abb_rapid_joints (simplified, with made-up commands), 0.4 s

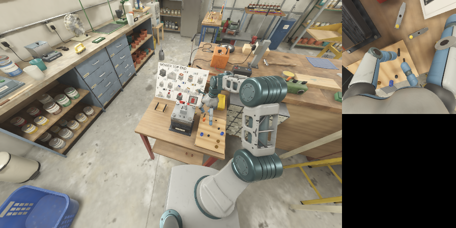R joints 47 -63 34 94 0 52 96, 581 0 84, 0 0 -100, 18 -98 0, 21, tips 0 -20 156, 122 0 140, 0 20 156, -123 0 139. Torso joints 580. Base. Camera 13 175 748, 60 10 -80, 16 -99 0
MoveAbsJ [46.5,-63.0,33.8,94.2,0.0,51.9,96.1], v10, fine, tool0;
g_MoveTo 21.1;
Set_thumb [0.0,-20.2,156.3];
Set_index [122.5,0.0,139.6];
Set_middle [0.0,19.9,155.7];
Set_ring [-123.0,0.0,139.1];
Set_torso [579.9];
Set_base [0.0,0.0,0.0];

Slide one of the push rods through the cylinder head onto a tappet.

MoveAbsJ [46.4,-62.9,36.4,95.0,0.0,48.5,96.1], v60, fine, tool0;
g_MoveTo 18.1;
Set_thumb [0.0,-18.0,156.9];
Set_index [123.7,0.0,137.9];
Set_middle [0.0,19.0,157.2];
Set_ring [-124.0,0.0,138.1];
